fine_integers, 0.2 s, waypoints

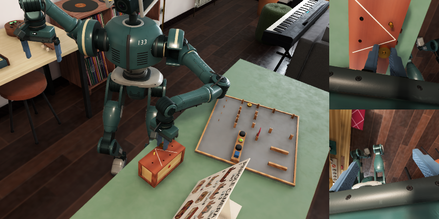R 393 -276 395, 0 0 -100, 0 -100 0, 110. L 511 215 109, 0 0 -100, -57 -82 0, 22. Base. Camera 1289 248 976, -76 -4 -65, -11 99 7
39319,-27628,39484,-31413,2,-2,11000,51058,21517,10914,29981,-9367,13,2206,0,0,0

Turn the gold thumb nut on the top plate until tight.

39319,-27628,39484,-31413,2,-2,11000,51058,21517,10914,31248,-3202,14,3706,-1,6,0
